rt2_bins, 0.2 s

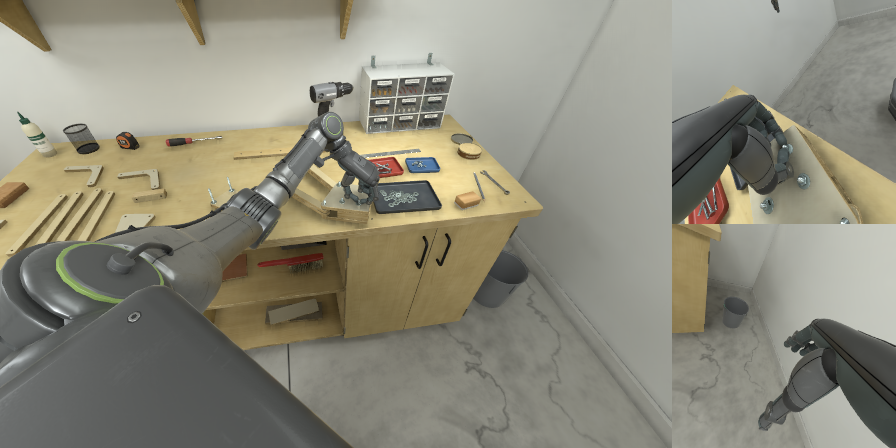R 688 -494 975, 0 0 -100, 100 0 0, 114, tips 18 -13 147, 25 124 148, 5 125 149, -15 125 145, -33 123 122. L 726 399 960, 0 1 -100, -32 95 1, 0, tips 19 -41 128, 22 -64 130, 8 -54 75, -12 -51 67, -26 -50 61. Camera 123 49 1545, 58 42 -70, 59 -81 0

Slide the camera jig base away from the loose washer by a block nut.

0 128 128 128 128 128 128 0 128 128 128 128 128 128 128 128 128 128 128 128 128 128 128 124 119 128 128 127 126 254 128 128 128 128 128 128 128 128 128 128 128 128 128 128 128
